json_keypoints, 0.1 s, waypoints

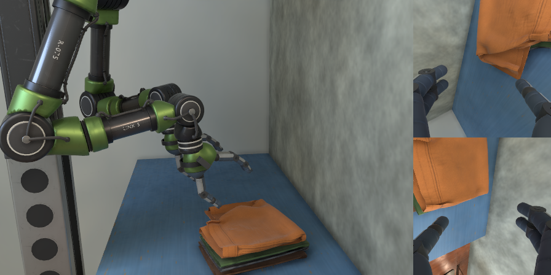R 357 -181 1041, 72 8 -69, 69 11 72, 99, tips 0 -59 146, 12 58 147, -12 58 147. L 336 30 1042, 71 7 -70, -69 -11 -72, 99, tips 0 59 146, 12 -58 147, -12 -58 147. Base. Camera 101 -1098 1408, 20 95 -24, 98 -22 -3
{"right": {"points": [271.5, -190.2, 1124.8, 316.4, -187.4, 998.5, 398.4, -174.8, 1084.4], "thumb": [0.0, -58.7, 145.8], "index": [11.5, 58.2, 146.7], "middle": [-11.5, 57.6, 146.9]}, "left": {"points": [250.1, 21.4, 1125.6, 294.7, 23.5, 999.3, 376.9, 36.6, 1084.8], "thumb": [0.0, 58.6, 145.8], "index": [11.5, -57.9, 146.9], "middle": [-11.5, -57.6, 146.7]}, "base": [0.0, 0.0, 0.000]}

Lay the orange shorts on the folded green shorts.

{"done": true}
